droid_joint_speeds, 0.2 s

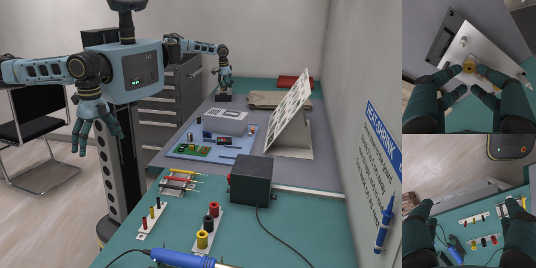R joints 13 100 -1 111 -76 97 111, 378 -424 219, 0 0 -100, 0 100 0, 112, tips 19 -66 131, 19 66 131, -19 66 131, -19 -66 131. L joints 87 138 -99 97 88 -72 -64, 103 684 73, 6 12 -99, -91 40 0, 23, tips 19 20 131, 19 -19 131, -19 -10 128, -19 10 128. Torso joints 655. Base. Camera 1098 -873 602, -55 72 -42, 80 60 -2

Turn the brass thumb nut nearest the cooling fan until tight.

[0.00, 0.00, -0.01, 0.00, 0.00, 0.00, 0.00, 0.00, 0.000, 0.000, 0.000, 0.000, 0.000, 0.000, 0.000, 0.000, 0.000, 0.000, 0.000, 0.000, -0.03, -0.08, 0.00, -0.04, -0.15, -0.19, 2.07, 0.76, 0.000, 0.006, -0.001, 0.000, 0.002, 0.005, 0.000, -0.027, 0.010, 0.000, 0.023, 0.011, 0.002, 0.000, 0.000, 0.00]
